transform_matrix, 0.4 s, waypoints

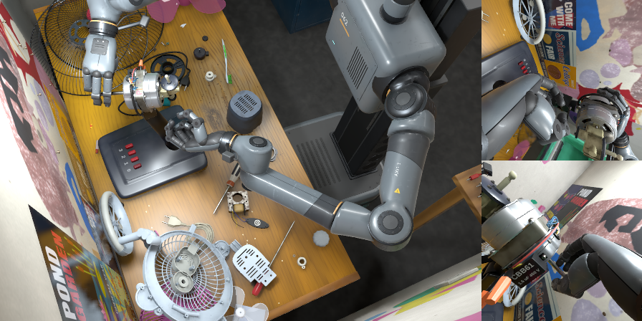R 758 -39 392, 28 38 -88, 30 84 45, 24, tips 17 27 123, 25 67 125, 6 67 124, -13 40 67. L 617 38 344, 39 -85 36, -67 0 74, 4, tips 17 -31 108, 25 -61 109, 6 -44 75, -13 -41 67. Base. Camera 675 587 1384, -16 -35 -93, -94 33 4
right matrix: -0.912 0.301 0.278 0.758 0.392 0.839 0.377 -0.039 -0.119 0.453 -0.883 0.392; gripper: 0.024; thumb: 0.017 0.027 0.123; index: 0.025 0.067 0.125; middle: 0.006 0.067 0.124; ring: -0.013 0.040 0.067
left matrix: 0.630 -0.671 0.392 0.617 0.532 0.005 -0.847 0.038 0.566 0.742 0.360 0.344; gripper: 0.004; thumb: 0.017 -0.031 0.108; index: 0.025 -0.061 0.109; middle: 0.006 -0.044 0.075; ring: -0.013 -0.041 0.067
base: 0.000 0.000 0.000

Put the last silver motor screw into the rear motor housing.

right matrix: -0.914 0.297 0.277 0.758 0.348 0.925 0.155 -0.039 -0.210 0.238 -0.948 0.394; index: 0.025 0.067 0.124; middle: 0.006 0.066 0.124; ring: -0.013 0.040 0.066
left matrix: 0.231 -0.796 0.560 0.623 0.478 -0.409 -0.778 0.042 0.848 0.447 0.286 0.344; thumb: 0.017 -0.032 0.108; ring: -0.013 -0.040 0.066
